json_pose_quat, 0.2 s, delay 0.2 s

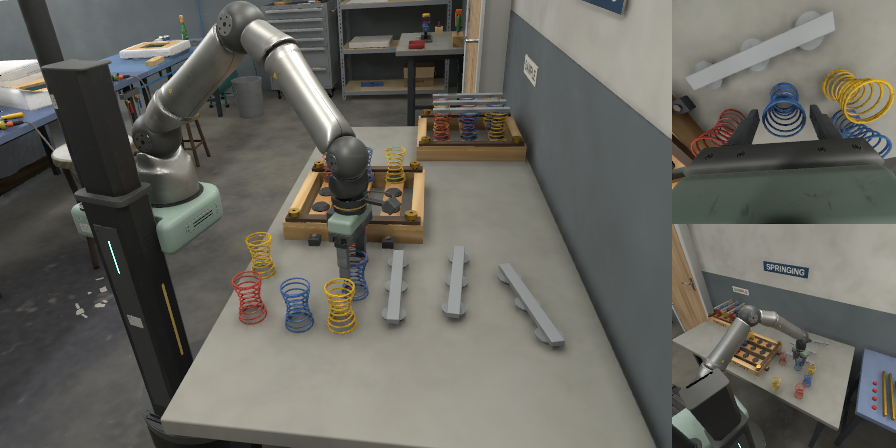R -77 -565 79, 0 0 -100, -100 0 0, 73. Base. Camera -841 -911 628, 79 39 -48, 41 -91 -6
{"arm": {"position": [-0.077, -0.565, 0.079], "rotation": [0.001, -0.707, 0.707, 0.000], "gripper": 0.073}, "base": [0.000, 0.000, 0.000]}

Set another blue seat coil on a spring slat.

{"arm": {"gripper": 0.047}}
